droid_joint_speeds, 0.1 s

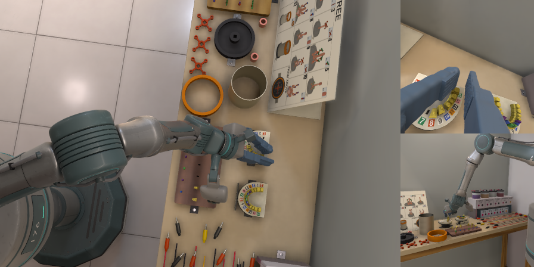R joints -28 66 90 50 -38 147, 742 248 87, 82 -10 -57, 0 -99 16, 15. Torso joints 380. Base. Camera 559 135 1301, 0 13 -99, 99 13 1

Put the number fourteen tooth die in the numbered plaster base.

[0.08, -0.06, 0.10, -0.11, 0.08, 0.12, 0.83, 0.000, 0.000, 0.000, 0.00]
